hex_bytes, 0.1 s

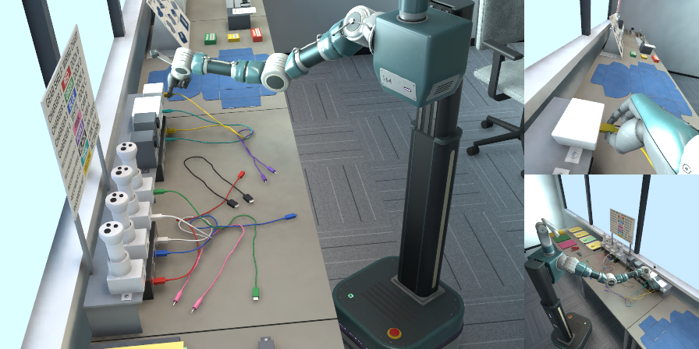R -387 1027 2030, -43 90 4, 11 1 99, 2, tips 11 35 123, 16 60 125, 6 45 63, -10 43 56, -22 42 51. Base. Camera 1168, -3 57 82, 100 5 0

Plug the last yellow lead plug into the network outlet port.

8017FD804800800800F7B8008008008008008008008008008008008008008008008027FE803
